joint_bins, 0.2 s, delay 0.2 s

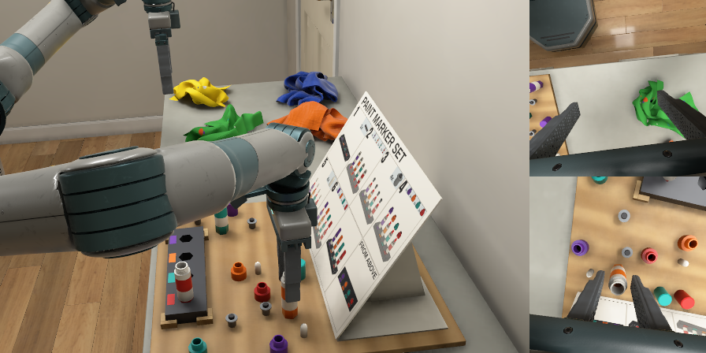R joints 114 34 -120 97 -72 73 -127, 633 -214 82, 0 0 -100, -2 100 0, 44. L joints 116 69 -87 117 -68 109 -127, 456 396 244, 0 0 -100, 0 100 0, 128. Torso joints 583. Camera 496 -974 746, 12 86 -50, 99 -16 -4

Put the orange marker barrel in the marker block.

129 128 128 129 128 128 128 0 128 128 128 128 128 128 128 255 128
